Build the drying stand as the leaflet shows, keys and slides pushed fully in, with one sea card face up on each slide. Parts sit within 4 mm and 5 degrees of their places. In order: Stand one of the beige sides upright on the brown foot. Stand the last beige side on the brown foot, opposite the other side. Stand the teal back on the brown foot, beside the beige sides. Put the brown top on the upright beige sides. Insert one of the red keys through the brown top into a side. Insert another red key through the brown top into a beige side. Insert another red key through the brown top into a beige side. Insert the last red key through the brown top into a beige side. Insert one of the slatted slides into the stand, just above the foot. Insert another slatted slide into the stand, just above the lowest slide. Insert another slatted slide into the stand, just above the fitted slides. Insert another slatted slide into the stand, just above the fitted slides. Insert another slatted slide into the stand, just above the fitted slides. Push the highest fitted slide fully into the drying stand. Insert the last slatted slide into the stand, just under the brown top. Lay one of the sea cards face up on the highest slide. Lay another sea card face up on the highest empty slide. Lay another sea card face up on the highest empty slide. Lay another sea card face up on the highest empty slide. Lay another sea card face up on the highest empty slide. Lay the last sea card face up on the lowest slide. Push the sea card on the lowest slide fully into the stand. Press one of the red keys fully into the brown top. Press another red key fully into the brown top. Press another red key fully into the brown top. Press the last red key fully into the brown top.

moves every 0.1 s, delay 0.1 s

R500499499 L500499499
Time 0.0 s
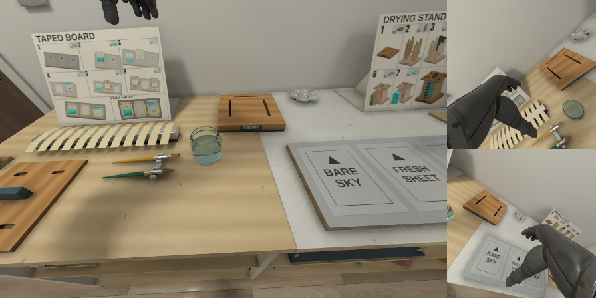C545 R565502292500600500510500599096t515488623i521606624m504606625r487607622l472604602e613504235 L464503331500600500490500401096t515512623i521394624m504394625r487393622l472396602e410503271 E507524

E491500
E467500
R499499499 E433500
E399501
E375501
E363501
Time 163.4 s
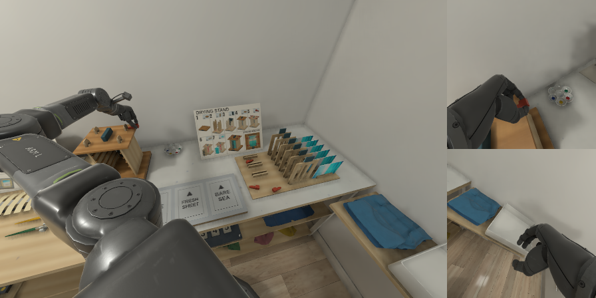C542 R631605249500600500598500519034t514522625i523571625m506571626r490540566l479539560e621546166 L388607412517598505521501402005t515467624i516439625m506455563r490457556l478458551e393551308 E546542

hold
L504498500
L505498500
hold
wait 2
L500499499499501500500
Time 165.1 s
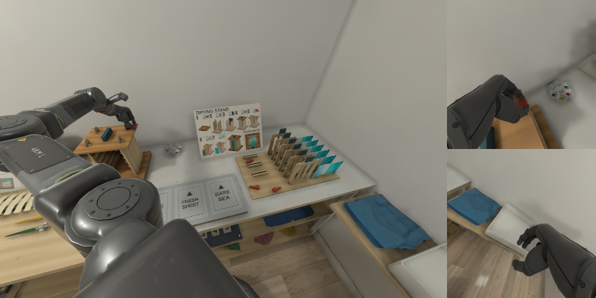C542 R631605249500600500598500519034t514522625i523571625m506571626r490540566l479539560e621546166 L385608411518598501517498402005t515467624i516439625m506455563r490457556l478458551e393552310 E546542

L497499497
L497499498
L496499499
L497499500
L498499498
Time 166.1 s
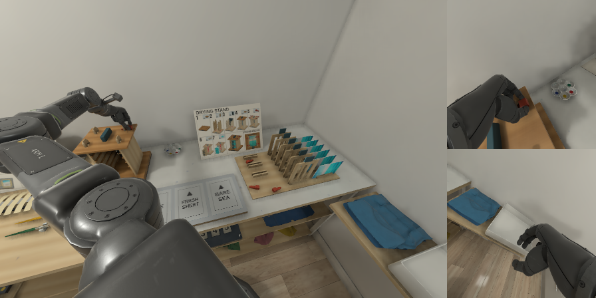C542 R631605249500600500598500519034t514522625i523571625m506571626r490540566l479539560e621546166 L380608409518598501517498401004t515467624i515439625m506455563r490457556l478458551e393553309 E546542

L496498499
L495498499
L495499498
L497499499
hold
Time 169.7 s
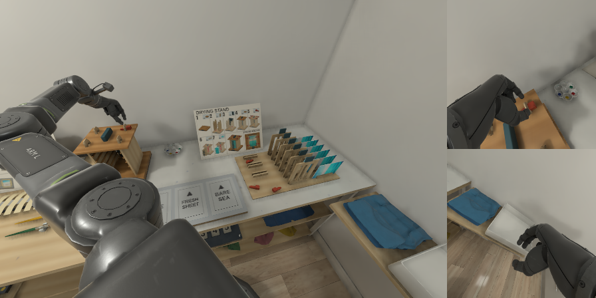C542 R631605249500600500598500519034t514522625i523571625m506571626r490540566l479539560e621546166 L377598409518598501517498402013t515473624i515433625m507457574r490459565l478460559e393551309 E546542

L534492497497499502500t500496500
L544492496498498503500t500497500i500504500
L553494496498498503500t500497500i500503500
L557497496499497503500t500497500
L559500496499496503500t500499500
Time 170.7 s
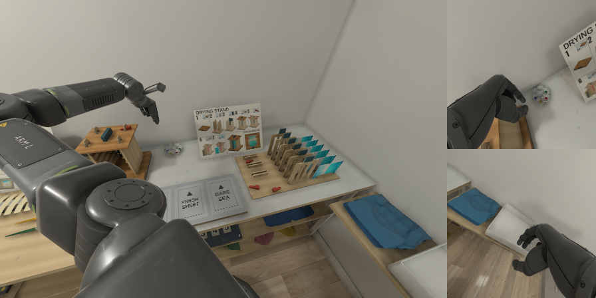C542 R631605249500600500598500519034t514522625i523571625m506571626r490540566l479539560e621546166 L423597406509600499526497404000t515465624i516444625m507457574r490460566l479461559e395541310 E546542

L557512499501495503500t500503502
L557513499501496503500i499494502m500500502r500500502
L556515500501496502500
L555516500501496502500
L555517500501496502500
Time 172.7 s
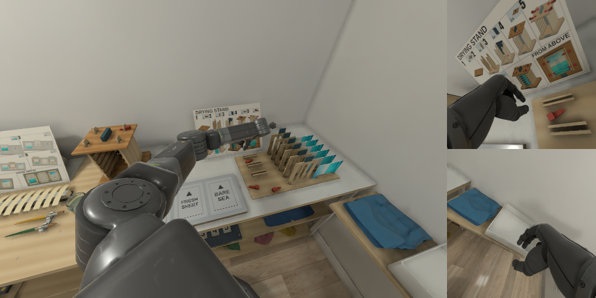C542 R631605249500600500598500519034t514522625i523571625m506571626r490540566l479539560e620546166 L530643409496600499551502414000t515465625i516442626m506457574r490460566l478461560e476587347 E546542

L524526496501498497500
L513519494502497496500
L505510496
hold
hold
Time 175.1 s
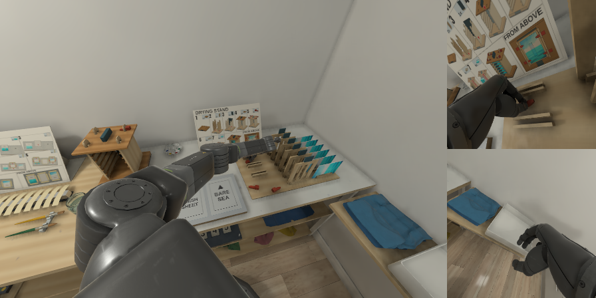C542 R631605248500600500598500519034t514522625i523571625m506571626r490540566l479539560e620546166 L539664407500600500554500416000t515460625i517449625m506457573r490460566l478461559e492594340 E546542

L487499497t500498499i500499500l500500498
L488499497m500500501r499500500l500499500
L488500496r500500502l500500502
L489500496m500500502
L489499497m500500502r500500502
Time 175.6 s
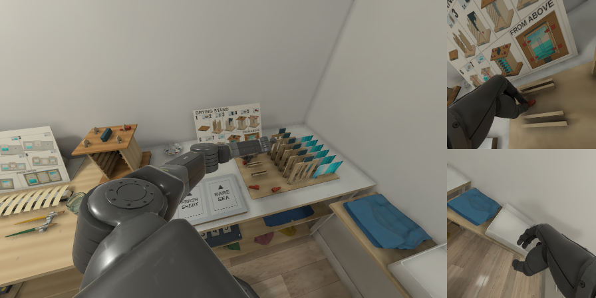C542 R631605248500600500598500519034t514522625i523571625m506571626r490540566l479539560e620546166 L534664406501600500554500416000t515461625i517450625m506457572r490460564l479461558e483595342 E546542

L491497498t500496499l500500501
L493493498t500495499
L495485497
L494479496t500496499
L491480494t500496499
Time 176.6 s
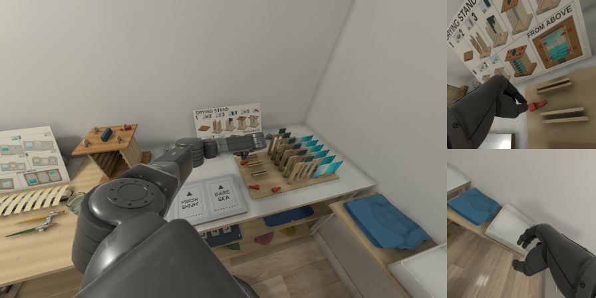C542 R631605249500600500598500519034t514522625i523571625m506571626r490540566l479539560e620546166 L527655402501600500554500416000t515461625i517450625m506457574r490460566l478461559e471592346 E546542

hold
hold
hold
hold
Lt500497499
hold
hold
Li500498500
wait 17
L499500500500501500500t500498499i499497501
L499501500500502500500t500504500i499491502
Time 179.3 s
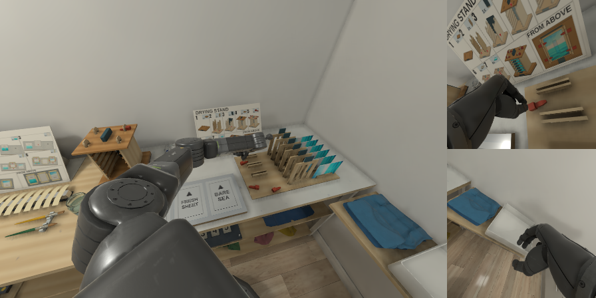C542 R631605249500600500598500519034t514522625i523571625m506571626r490540566l479539560e620546166 L527655402501600500554500416000t515461625i517450625m506457574r490460566l478461559e470592346 E546542

L499502499500503500500t500511500i498483502
L500502499500503500500t500513499i498483500
L500502499500503500500
L499502499500503500500
L499502499500503500500i500499498
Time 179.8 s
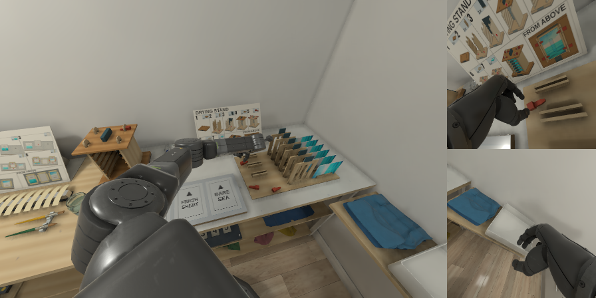C542 R631605249500600500598500519034t514522625i523571625m506571626r490540566l479539560e620546166 L527657402500600500550500413014t514473624i515433626m506457574r490460566l478461559e470593346 E546542

L499503500501503500500t501500500i500501499
L500508500501503500500
L499513499500503500500
L500516499
L499516499
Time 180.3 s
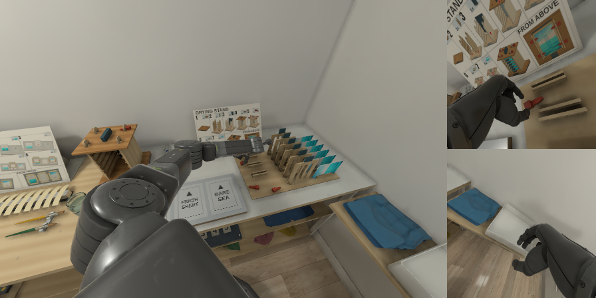C542 R631605249500600500598500519034t514522625i523571625m506571626r490540566l479539560e620546166 L527661402500600500545500411014t515474624i515433625m506457574r490460566l478461559e469594345 E546542

L500510499
hold
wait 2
Lt500497500i500503500
hold
Lt500497500i500503500
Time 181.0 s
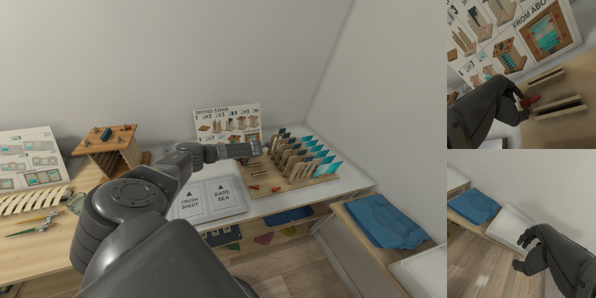C542 R631605249500600500598500519034t514522625i523571625m506571626r490540566l479539560e620546166 L527665402500600500545500411012t515473624i515434625m506457574r490460566l478461559e470596344 E546542

Lt500497500i500503500
Li500503500
Lt499497500i500504500
Li500504500
Lt500499500i500500501
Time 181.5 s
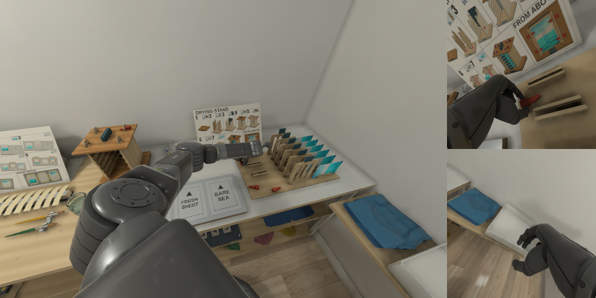C542 R631605249500600500598500519034t514522625i523571625m506571626r490540566l479539560e620546166 L527665402500600500545500411007t515469624i515438626m506457574r490460566l478461559e470596344 E546542

Lt501496499i501505498
Lt502490497i502511496m500500497r500500497l501500498
Lt502486495i503516494
Li502514495m500500497r500500497l501499497
Lt501486496m500500497r500500497l501500497
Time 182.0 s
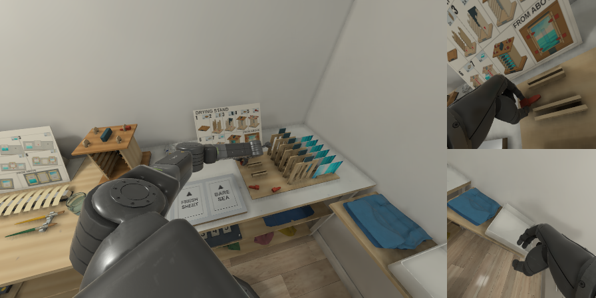C542 R631605249500600500598500519034t514522625i523571625m506571626r490540566l479539560e620546166 L527665402500600500545500411005t516468624i516440625m507456571r490460563l479461557e470596344 E546542

Lm500500497
Lm500500497r500500497l500500498
Lm500500497r500500497l500500498
hold
L499494500m500500497r500499497l500499498
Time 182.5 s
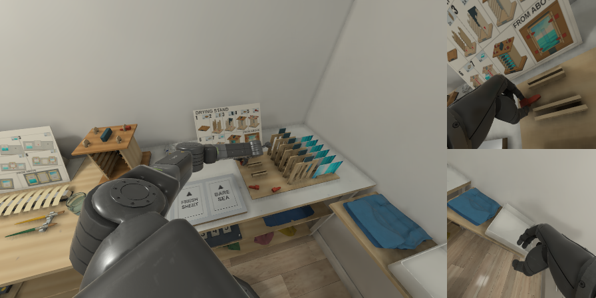C542 R631605249500600500598500519034t514522625i523571625m506571626r490540566l479539560e620546166 L527665402500600500545500411004t516468624i516440625m507456568r490460560l479460554e470596344 E546542

L499486500
L500476499m500500497l500499498
L500469497
L501462495m500499498r500499499l500499499
L500458493e492483508
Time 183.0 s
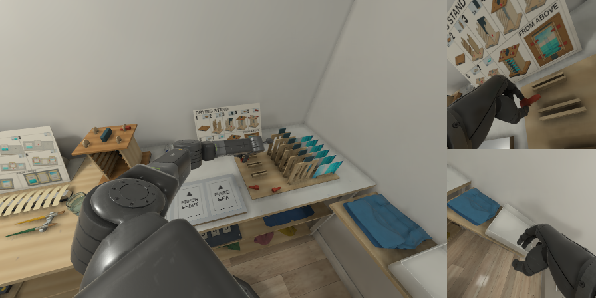C542 R631605248500600500598500519034t514522625i523571625m506571626r490540566l479539560e620546166 L527655402500600500545500411005t516468624i516440625m507456564r490459557l478459551e467592346 E546542

L501460492
L500468494r499498499
L500480496
L500491498
hold
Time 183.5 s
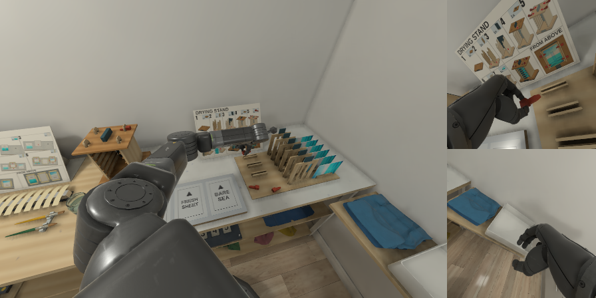C542 R631605249500600500598500519034t514522625i523571625m506571626r490540566l479539560e620546166 L528640399500600500545500411005t516468624i516440625m507455563r490457556l478458551e465587348 E546542

hold
hold
B500501503
B499505513
B497510528
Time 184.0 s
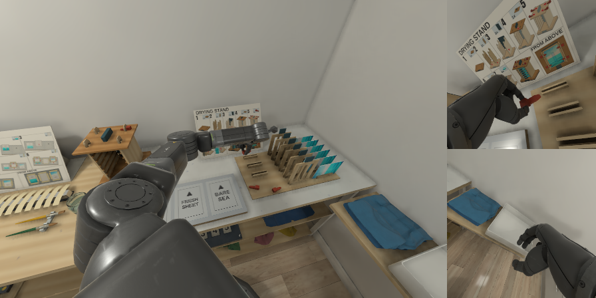C542 R631606249500600501598500519034t514522625i523571625m506571626r490540566l479539560e620546166 L528640399500600500545500411005t516468624i516440625m507455563r490457556l478458551e464587349 E546542

B495516543
B494521556
B493524565
B492527573
B492528576
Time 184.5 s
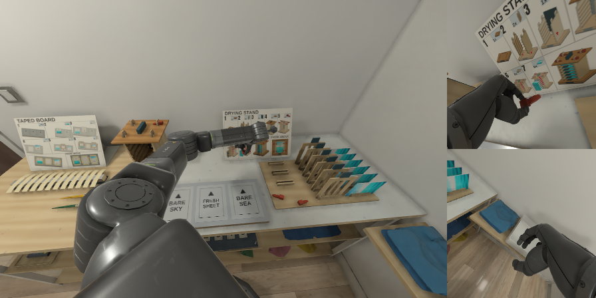C542 R631605249500600500598500519034t514522625i523571625m506571626r490540566l479539560e620546166 L528640399500600500545500411005t516467624i516440625m507455563r490457556l478458551e464587348 E546542

B492528576
B492526573
B492524567
B494521556
B495517545
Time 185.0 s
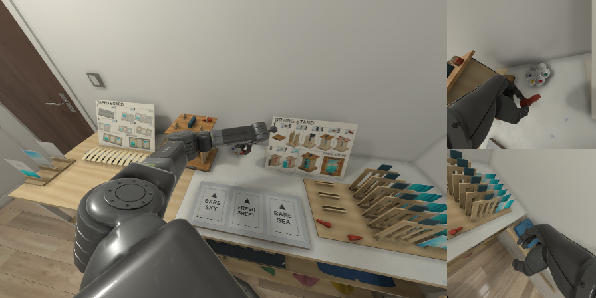C543 R631605248500600500598500519034t515522625i523571625m506571626r490540566l479539560e620546162 L528640398500600500545500411005t516467624i516440625m507455563r490457556l478458551e468587348 E546542

L501498498 B497511532
B498505516
hold
hold
hold
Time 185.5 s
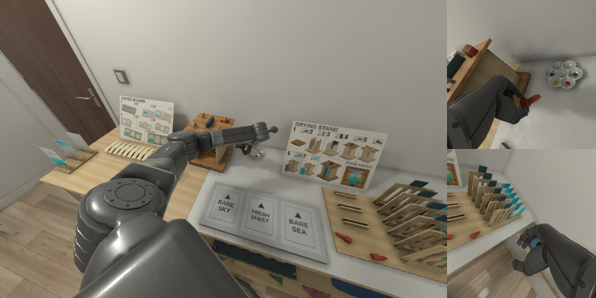C542 R631605248500600500598500519034t514522625i523571625m506571626r490540566l479539560e621546165 L529640398500600500545500411005t516467624i516440625m507455563r490457556l478458551e465587348 E546542

hold
hold
hold
hold
hold
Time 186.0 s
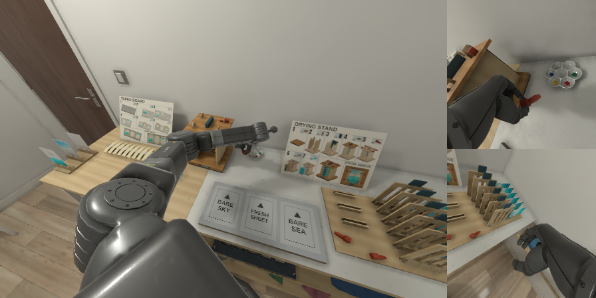C542 R631605248500600500598500519034t514522625i523571625m506571626r490540566l479539560e620546166 L528640399500600500545500411005t516467624i516440625m507455563r490457556l478458551e465587348 E546542

hold
L500499499
L500499499
L501499499
hold
hold
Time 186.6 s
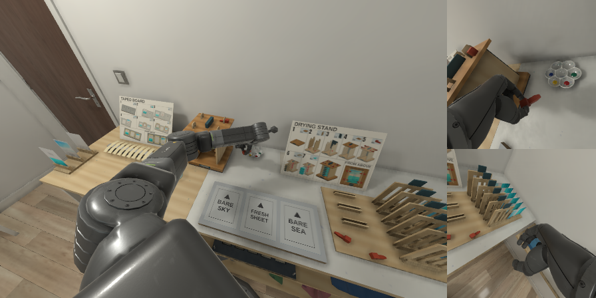C542 R631605249500600500598500519034t514522625i523571625m506571626r490540566l479539560e620546166 L529640399500600500545500411005t516467624i516440625m507455563r490457556l478458551e465587348 E546542

hold
L498489501499503500500
L497478503498506501500
L494464506498510501500
L492457508497513502500
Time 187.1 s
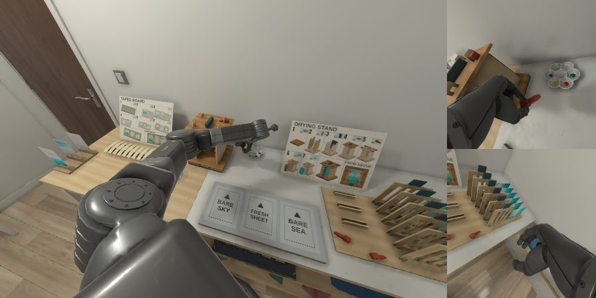C542 R631605249500600500598500519034t514522625i523571625m506571626r490540566l479539560e620546166 L528636399500600499541499409005t516467624i516440625m507455563r490457556l478458551e464585349 E546542

L486449512496514502500
L481448515496514502500
L475451518497513502500e479474504
L470455521497513502500
L464460523497512501500
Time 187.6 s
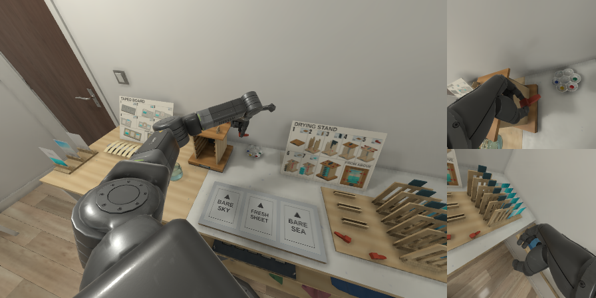C542 R631605248500600500598500519034t514522625i523571625m506571626r490540566l479539560e620546166 L520612406495600494519495402005t516467624i516440625m507455563r490457556l478458551e456574351 E546542

L460466525498511500500
L456472527499510499500
L455478529499510498500
L453483530499511498500
L452487530499511498500
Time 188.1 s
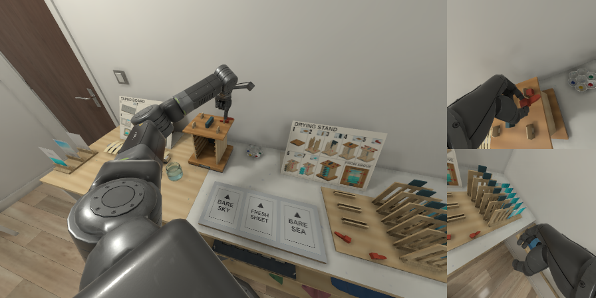C542 R631605249500600500598500519034t514522625i523571625m506571626r490540566l479539560e621546166 L500596419494599491499491400005t516467624i516440625m507455563r490457556l478458551e444566350 E546542

L450491530500511498500
L450495529500511498500
L449498528501510498500
L450500526501509498500
L453502522502508499500
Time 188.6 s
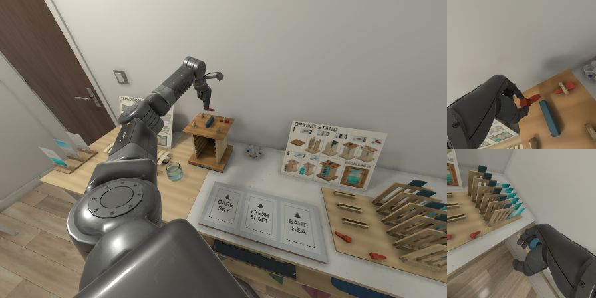C542 R631605249500600500598500519034t514522625i523571625m506571626r490540566l479539560e621546166 L475593435496599490480490403005t516467624i516440625m507455563r490457556l478458551e438563349 E546542

L459503518502506499500
L469503512502504499500
L481506507502502500500
L492514502
L498523499
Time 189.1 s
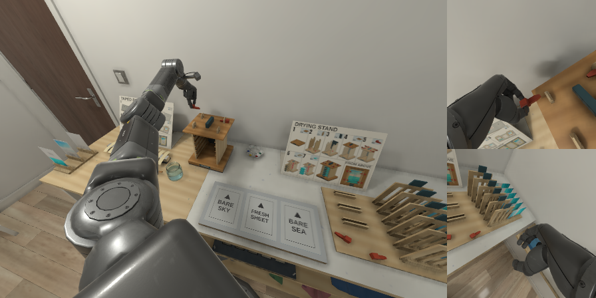C542 R631605248500600500598500519034t514522625i523571625m506571626r490540566l479539560e621546165 L456595444497600493470492405005t516467624i516440625m507455563r490457556l478458551e440561349 E546542

L502526498e493510497
L502523498e495507499
L502512498
L501503498
hold
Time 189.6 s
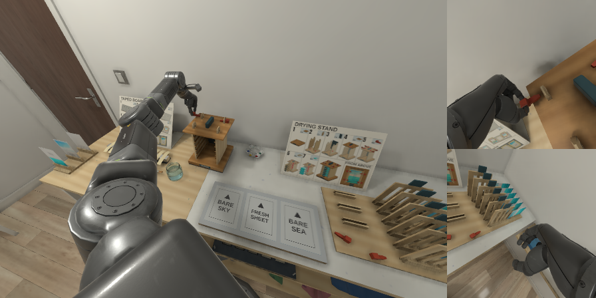C542 R631605249500600500598500519034t514522625i523571625m506571626r490540566l479539560e621546166 L456607444497600493470493405005t516468624i516440625m507455563r490457556l478458551e437565348 E546542

hold
hold
hold
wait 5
L500497498
hold
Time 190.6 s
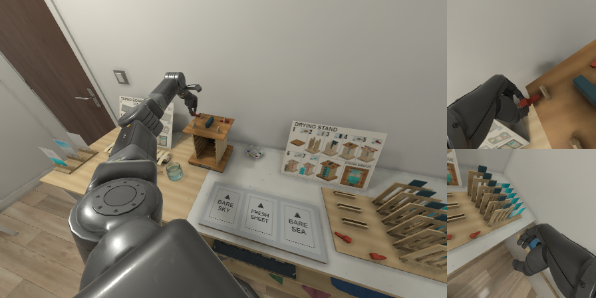C542 R631605249500600500598500519034t514522625i523571625m506571626r490540566l479539560e621546166 L456607444497600493470493405005t516467624i516440625m507455563r490457556l478458551e437565348 E546542

hold
L501499499500501500500
hold
L502499497500501498500
L503500496500501497500
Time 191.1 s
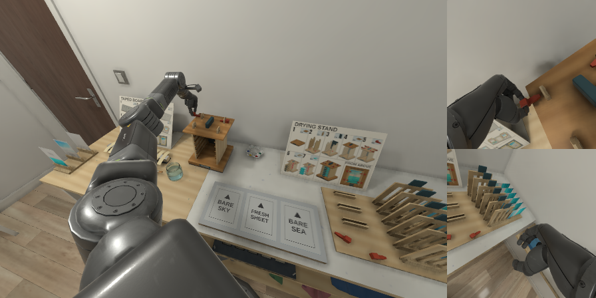C542 R631605249500600500598500519034t514522625i523571625m506571626r490540566l479539560e621546166 L456607444497600493470493405005t516467624i516440625m507455563r490457556l478458551e437565348 E546542

L504500495500500497500
L505500496
L506499496
L506500496
L506499496
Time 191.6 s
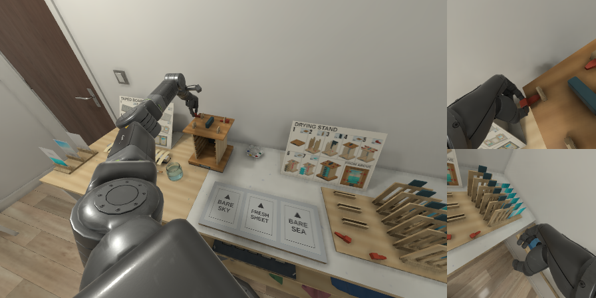C542 R631605249500600500598500519034t514522625i523571625m506571626r490540566l479539560e621546166 L459607442500600493469494405005t516467624i516440625m507455563r490457556l478458551e435566347 E546542

L505499496
L505498497
L505498498
L505498499
L505498497
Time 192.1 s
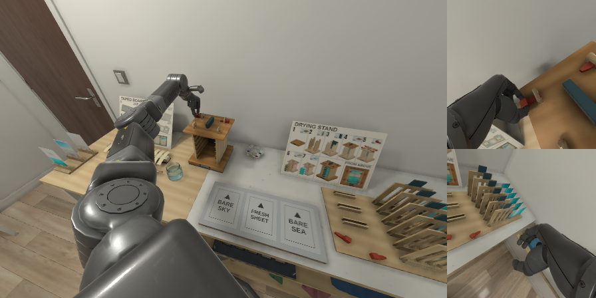C542 R631605249500600500598500519034t514522625i523571625m506571626r490540566l479539560e621546166 L461608442500600493469494405005t516467624i516440625m507455563r490457556l478458551e435566347 E546542

L504498496
L504498497
L504499499
L505498497
L505498496
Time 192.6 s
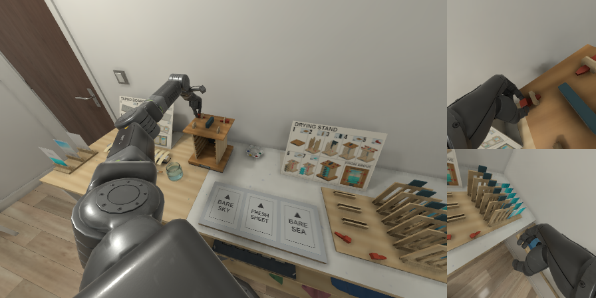C542 R631605249500600500598500519034t514522625i523571625m506571626r490540566l479539560e621546166 L463608441500600493469494405005t516467624i516440625m507455563r490457556l478458551e435567347 E546542

L505498496
L506498496
L506498496
L506498497
L506498497
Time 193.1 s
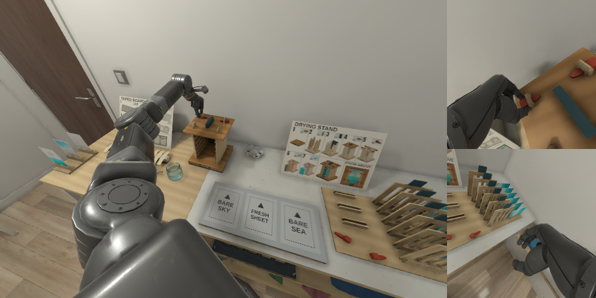C542 R631605249500600500598500519034t514522625i523571625m506571626r490540566l479539560e621546166 L466608440500600493469494405005t516467624i516440625m507455563r490457556l478458551e434567347 E546542

L506498496
hold
hold
hold
hold
hold
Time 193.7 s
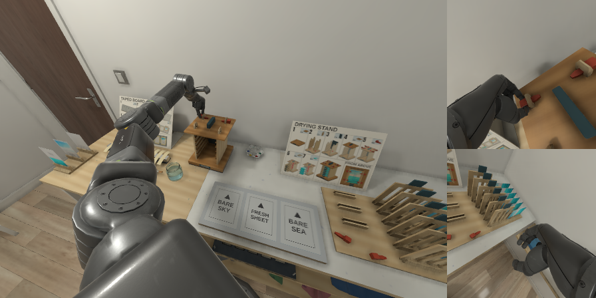C542 R631605248500600500598500519034t514522625i523571625m506571626r490540566l479539560e621546166 L468608439500600493469494405005t515467624i516440625m507455563r490457556l478458551e434567347 E546542

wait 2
L501498499t500491497i501509497
L501497499t500498499i500502499
Lt500501500i500499500
Lt500501500i500499500
Lt501502500i500498500
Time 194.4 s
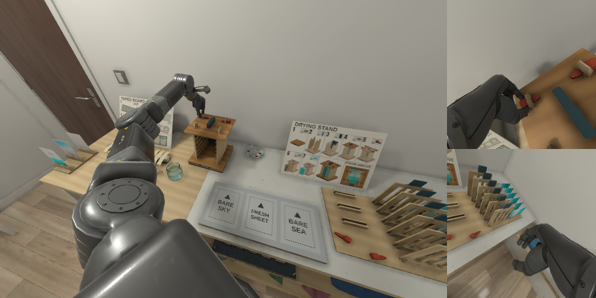C542 R631605248500600500598500519034t514522625i523571625m506571626r490540566l479539560e621546166 L468607439500600493469494405007t515469624i515438625m507455563r490457556l478458551e435567347 E546542

Lt501502500i500498500
Lt501504500i500496500
Lt500503500m500500501r500501501l500500501
Lm500500502r500501502
L500498498m500501505
